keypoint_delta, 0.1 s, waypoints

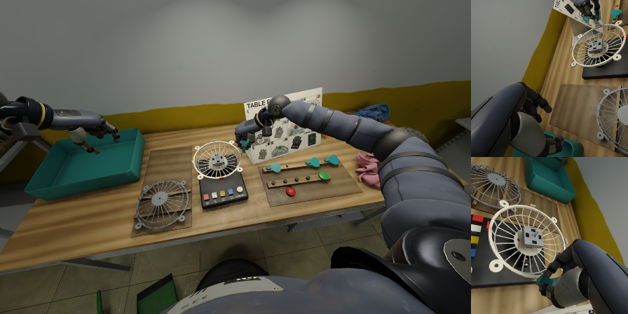R 35 479 449, 0 100 -3, -96 1 29, 1, tips 15 35 124, 17 58 125, 7 45 63, -10 43 56, -22 42 51. L -392 342 331, -7 100 5, -58 0 -82, 26, tips 15 -19 124, 15 -76 125, 6 -44 74, -10 -40 66, -21 -39 60. Camera 647, 0 77 64, 100 0 0

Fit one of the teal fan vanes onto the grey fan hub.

R412491497495501513503501496t504526489i504473487m500500500r500499500l501499500 L499500500498501497503501504t500500500i500500500m500500500r500500500l500500500
